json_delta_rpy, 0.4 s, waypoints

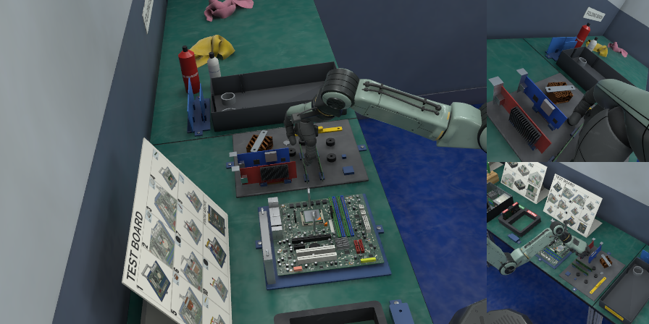R 654 -116 94, 12 6 -99, 52 -85 1, 42, tips 20 12 147, 21 93 139, 8 53 89, -14 49 80. Base. Camera 491 1069 991, 20 -77 -61, -98 -16 -12

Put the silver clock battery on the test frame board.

{"arm": {"position": {"x": 32.2, "y": -91.8, "z": 1.2}, "rotation": {"roll": -3.7, "pitch": 2.9, "yaw": 11.9}, "grip": 0.19, "thumb": {"thumb_x": 2.3, "thumb_y": 16.1, "thumb_z": -18.1}, "index": {"index_x": 2.6, "index_y": -11.7, "index_z": -7.8}, "middle": {"middle_x": 0.0, "middle_y": 0.0, "middle_z": 0.1}, "ring": {"ring_x": 0.0, "ring_y": 0.0, "ring_z": 0.1}}, "base": {"forward": 0.1, "left": 0.0, "turn_left": 0.0}}
